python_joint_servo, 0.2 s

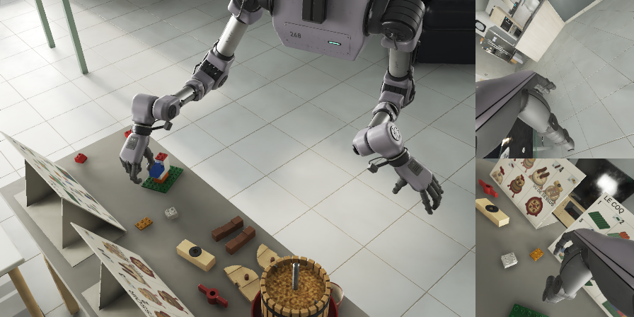R joints 1 27 104 29 -66 6, 495 -390 125, 0 7 -100, 100 4 1, 28, tips 16 17 108, 24 75 110, 5 44 74, -11 40 66, -27 38 60. L joints -30 -1 125 -41 -94 69, 203 379 111, -18 7 -98, -24 -97 -3, 96, tips 15 12 123, 26 -105 124, 5 -106 125, -16 -106 122, -40 -102 103. Torso joints 496. Base. Camera 1364 515 1212, -64 -41 -65, -50 87 -5
right.servo_j([0.023, 0.473, 1.808, 0.500, -1.150, 0.097])
right.gripper.move(0.028)
right.move_thumb(0.016, 0.017, 0.108)
right.move_index(0.024, 0.075, 0.110)
right.move_middle(0.005, 0.044, 0.074)
right.move_ring(-0.011, 0.040, 0.066)
right.move_little(-0.027, 0.038, 0.060)
left.servo_j([-0.526, -0.022, 2.182, -0.719, -1.632, 1.204])
left.gripper.move(0.096)
left.move_thumb(0.015, 0.012, 0.123)
left.move_index(0.026, -0.105, 0.124)
left.move_middle(0.005, -0.106, 0.125)
left.move_ring(-0.016, -0.106, 0.122)
left.move_little(-0.040, -0.102, 0.103)
torso.move(0.496)
base.move(0.000, 0.000, 0.000)

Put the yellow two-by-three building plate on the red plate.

right.servo_j([0.090, 0.458, 1.752, 0.580, -1.178, -0.071])
right.move_thumb(0.016, 0.018, 0.108)
right.move_index(0.023, 0.076, 0.110)
left.servo_j([-0.525, -0.021, 2.182, -0.718, -1.633, 1.205])
